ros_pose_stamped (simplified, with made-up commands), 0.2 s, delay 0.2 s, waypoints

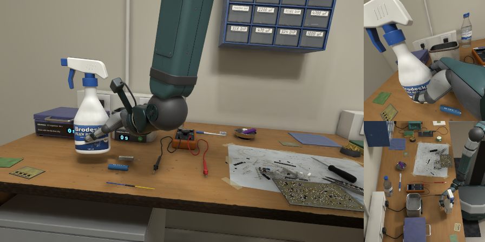R 581 -382 87, 85 2 -52, 2 -100 0, 46, tips 15 14 125, 21 74 125, 4 76 125. Camera 351 114 259, 4 -97 -24, -100 -6 7
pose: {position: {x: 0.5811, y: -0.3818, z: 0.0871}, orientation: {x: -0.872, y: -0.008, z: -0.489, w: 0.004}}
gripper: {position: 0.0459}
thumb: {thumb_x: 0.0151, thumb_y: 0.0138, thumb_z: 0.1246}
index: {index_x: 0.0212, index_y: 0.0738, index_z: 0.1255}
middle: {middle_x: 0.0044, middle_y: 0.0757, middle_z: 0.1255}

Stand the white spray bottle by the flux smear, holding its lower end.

pose: {position: {x: 0.6310, y: -0.3935, z: 0.0614}, orientation: {x: -0.871, y: -0.010, z: -0.491, w: 0.005}}
gripper: {position: 0.0316}
thumb: {thumb_x: 0.0184, thumb_y: 0.0447, thumb_z: 0.1173}
index: {index_x: 0.0207, index_y: 0.0560, index_z: 0.1212}
middle: {middle_x: 0.0044, middle_y: 0.0639, middle_z: 0.1222}
